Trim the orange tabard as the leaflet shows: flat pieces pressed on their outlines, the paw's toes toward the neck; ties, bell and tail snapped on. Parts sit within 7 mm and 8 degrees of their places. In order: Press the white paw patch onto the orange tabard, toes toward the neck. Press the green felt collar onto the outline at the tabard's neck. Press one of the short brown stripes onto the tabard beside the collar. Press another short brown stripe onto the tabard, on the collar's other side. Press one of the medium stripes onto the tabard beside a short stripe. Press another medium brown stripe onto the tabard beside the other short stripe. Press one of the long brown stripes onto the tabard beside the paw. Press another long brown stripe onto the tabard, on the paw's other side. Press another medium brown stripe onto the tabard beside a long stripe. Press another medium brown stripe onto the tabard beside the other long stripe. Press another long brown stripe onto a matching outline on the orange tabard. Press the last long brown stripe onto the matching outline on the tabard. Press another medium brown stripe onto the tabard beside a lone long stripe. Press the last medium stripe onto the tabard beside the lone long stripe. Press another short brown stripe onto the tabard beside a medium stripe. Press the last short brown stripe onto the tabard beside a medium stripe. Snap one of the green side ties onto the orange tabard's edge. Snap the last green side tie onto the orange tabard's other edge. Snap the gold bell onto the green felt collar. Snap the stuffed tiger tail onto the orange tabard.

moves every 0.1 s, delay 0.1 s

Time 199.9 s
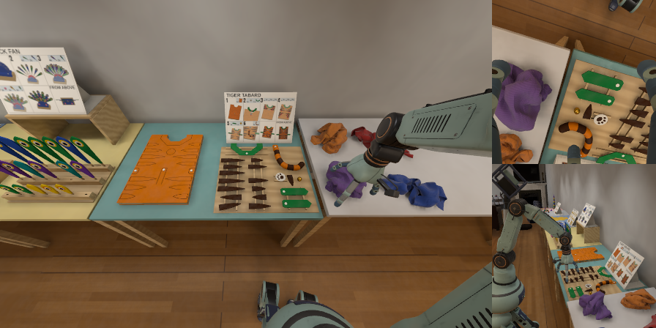C552 R590626324500600499402500522142t500418647i571541647m429541647e564514257 E513552

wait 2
B501502501
B502505501
B502508502
B503511503
B504513503
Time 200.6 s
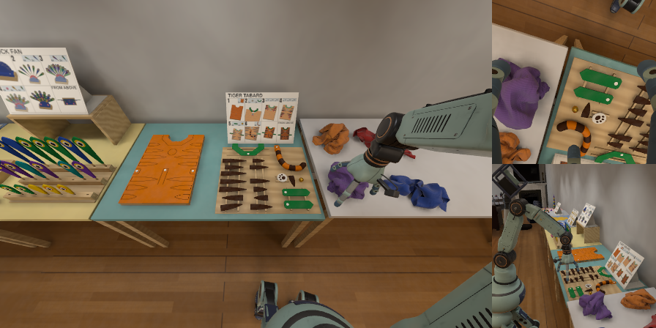C552 R590626324500600499402500522142t500418647i571541647m429541647e564514257 E513552

B505515504
B505517504
B506519505
B506522506
B507524506
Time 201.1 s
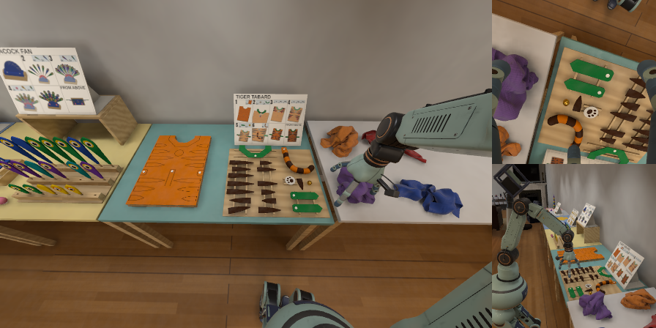C552 R590626324500600499402500522142t500418647i571541647m429541647e565514257 E513552

B508526507
B509528507
B509530508
B509531508
B510532508
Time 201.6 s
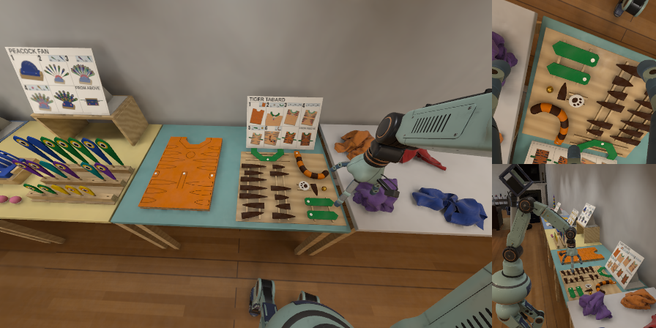C552 R590626324500600499402500522142t500418647i571541647m429541647e564514257 E513552

B510534509
B511536509
B511537510
B511538510
B511539510
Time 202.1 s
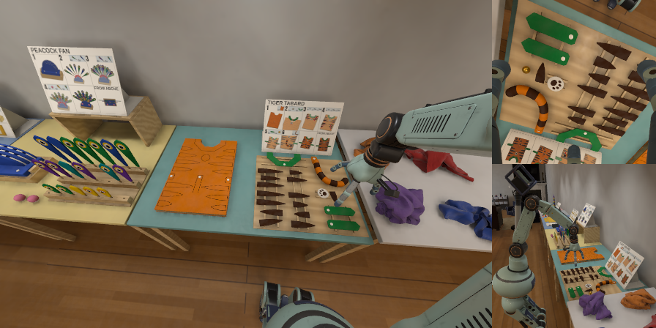C552 R590626324500600499402501522142t500418647i571541647m429541647e566514256 E513552

B512539510
B512539510
B512541511
B512541510
B512540510
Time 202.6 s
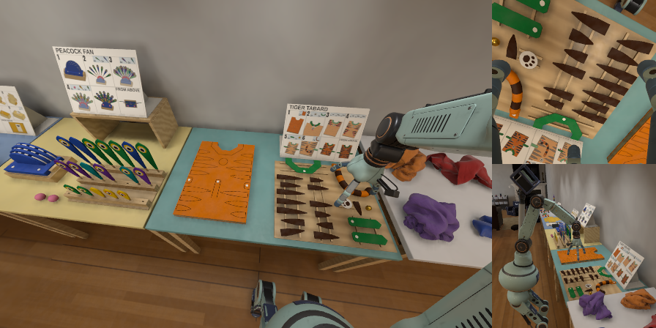C552 R590626324500600499402500522142t500418647i571541647m429541647e564514257 E513552

B512539510
B512540511
B512539510
B511539510
B511538510
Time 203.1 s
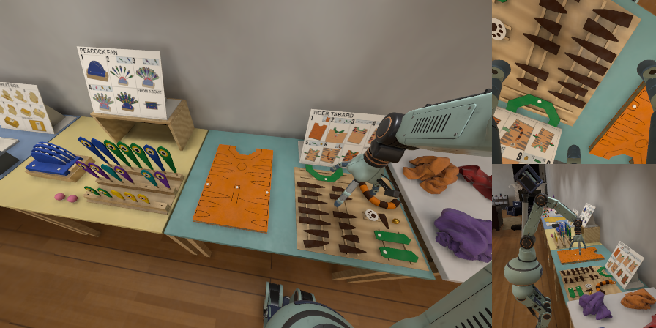C552 R590626324500600499402501522142t500418647i571541647m429541647e566514256 E513552

B511537510
B511536509
B511535509
B510534509
B510533509
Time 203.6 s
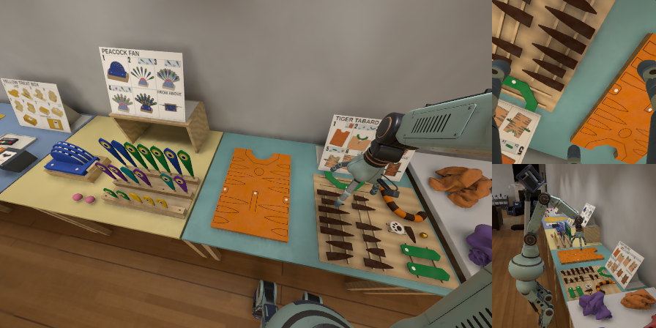C552 R590626324500600499402501522142t500418647i571541647m429541647e565514256 E513552

B509531508
B508528507
B508527507
B508525506
B507523506
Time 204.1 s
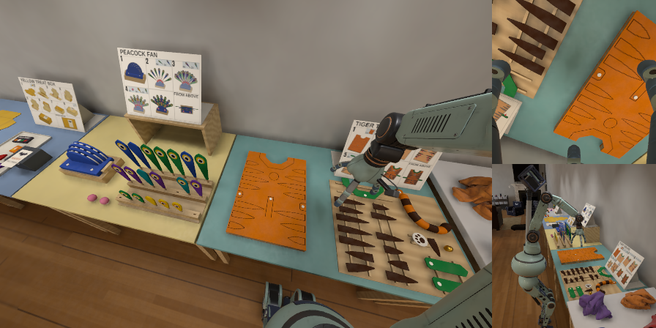C552 R590626324500600499402500522142t500418647i571541647m429541647e565514257 E513552

B506521506
B506519505
B505517504
B504514503
B504512503
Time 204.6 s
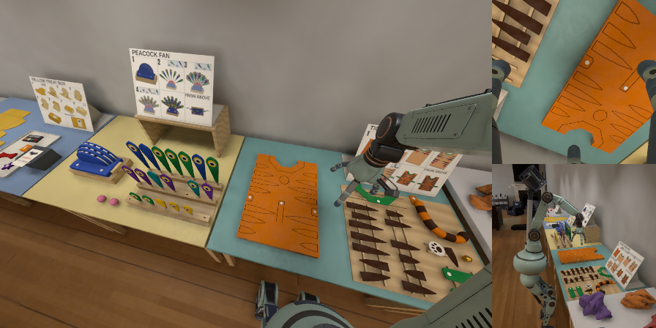C552 R590626324500600499402501522142t500418647i571541647m429541647e564514257 E513552

B503509503
B502507502
B501504501
hold
hold
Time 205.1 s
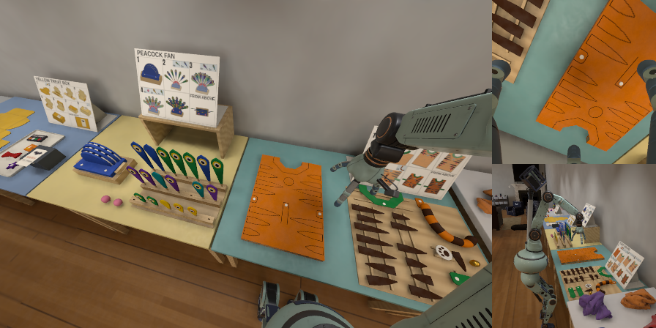C552 R590626324500600499402501522142t500418647i571541647m429541647e564514257 E513552

hold
hold
hold
R500502500
R500510499e500510500
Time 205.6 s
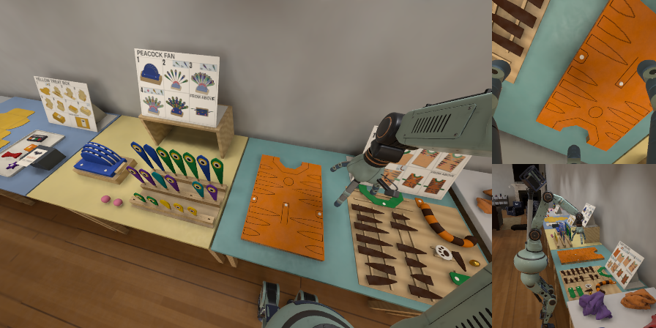C552 R590626324500600499402500522142t500418647i571541647m429541647e564514257 E513552

R500518499e499520499
R499523498e499525499
R500522499e500523500
R500521502e500521500
R500516502e499520498
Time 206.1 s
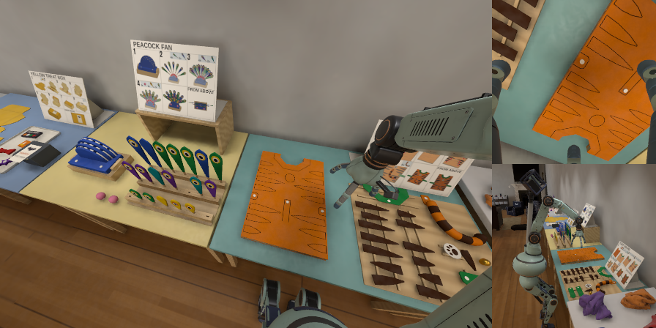C552 R590628323500600499402500522142t500418647i571541647m429541647e564514257 E513552

R500508501e499514497
hold
hold
hold
hold
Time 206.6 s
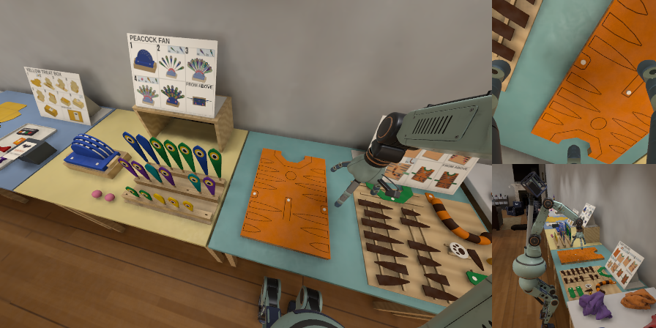C552 R590626324500600499402500522142t500418647i571541647m429541647e563515256 E513552

hold
E488501
E462503
E429506
E399509
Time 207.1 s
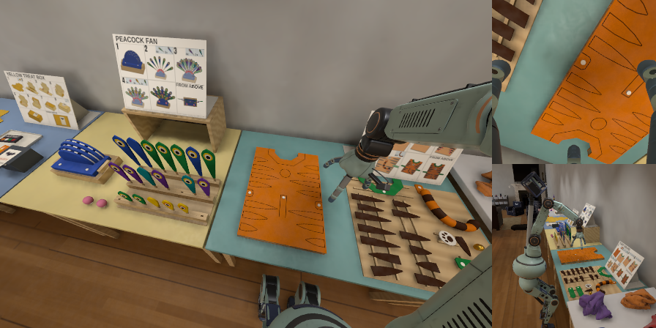C552 R581626331500600499401500513142t500418647i571541647m429541647e561515261 E508552

E383510
E385510
E405508
E439505
hold
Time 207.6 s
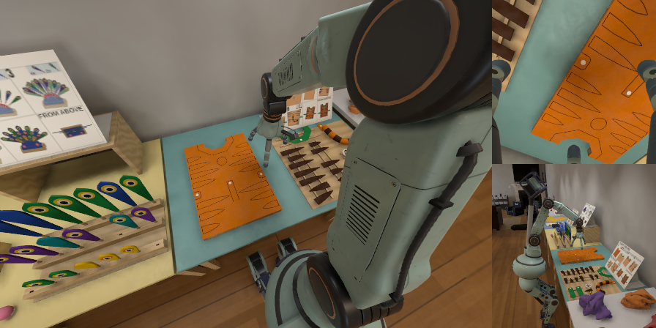C555 R517625359501600500409500458142t500418647i571541647m429541647e536514289 E476555

hold
hold
hold
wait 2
R509503503500502500500t500504500i496498500m504498500
R519506507500504500500t500512500i490494500m510494500
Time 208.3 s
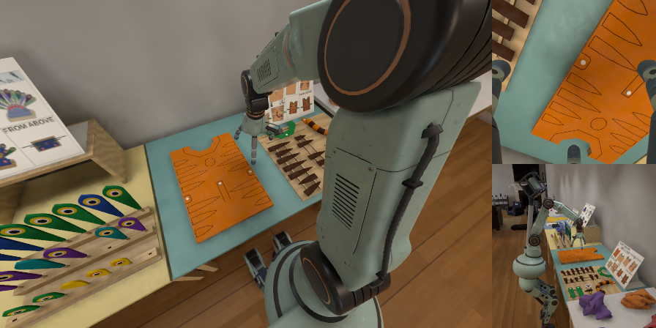C555 R508625360501600500412500452142t500418647i571541647m429541647e533514292 E472555

R531509511500508500500i490494500m510494500
R541512514500511500500t500509499i491495499m509495499
R546514516500513500500t500506500i491495500m509495500
R547515516500513500500t500506500i490494500m510494500
R548515517501513499500t500506500i490494500m510494500
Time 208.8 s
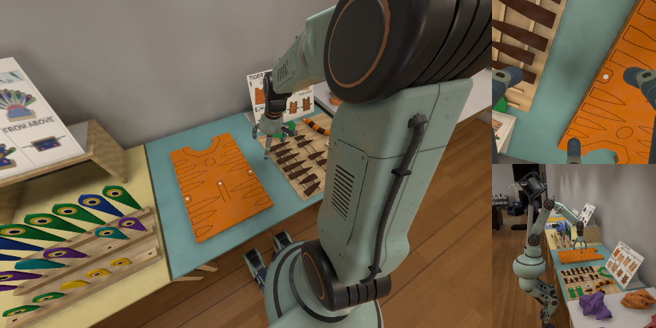C555 R528631367500600499405499470113t500434647i555532647m445532647e537516299 E472555

R549514517501514499500t500507500i490494500m510494500
R548514517500514499500t500507500i490494500m510494500
R548515517500514499500t500508500i490494500m510494500
R548514517501514499500t500509500i490494500m510494500
R548514517501513499500t500509500i491495500m509495500
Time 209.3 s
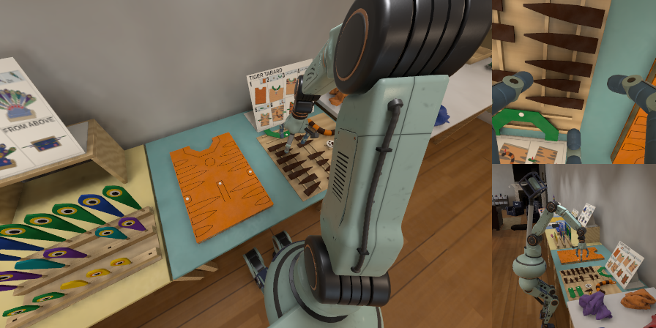C555 R552638375500600499400500492085t500444647i541524647m459524647e544521308 E472555

R548514516500513499500t500509500i495498500m505498500
R547515517500514500500t500511500i497498500m503498500
R547515517501514500500t500503500i495497499m505497499
R548514516501513499500t500512497i482489494m518489494
R549514516500513499500t500505499i495497499m505497499
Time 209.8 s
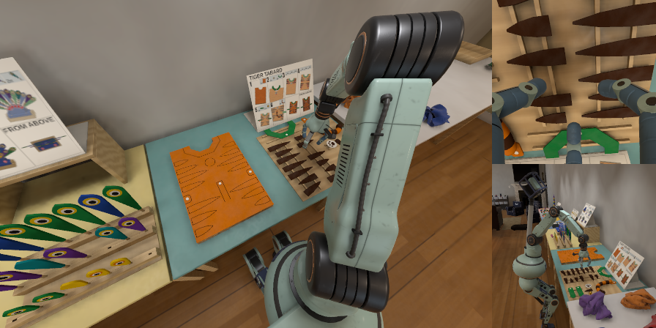C555 R581647386499600500402500521059t500458647i531518646m469518646e558532322 E472555

R547514517500514499500t500517496i486492495m514492495
R547515517501514499500t500499502i510506503m490506503
R547514517501513499500t500496502
R547514516501513500500
R545514515501512500500
